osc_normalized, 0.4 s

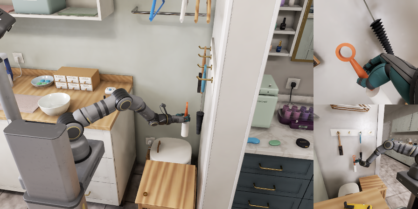R 509 -505 930, 86 -47 -21, -48 -88 0, 16, tips 13 24 104, 18 51 105, 3 52 105. Camera -797 -532 1812, 84 13 -53, 16 -99 0

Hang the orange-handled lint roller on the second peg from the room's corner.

[0.096, 0.017, 0.596, 0.003, 0.018, -0.018, 0.98, 0.000, 0.000, 0.000, 0.000, 0.000, 0.000, 0.000, 0.000, 0.000]
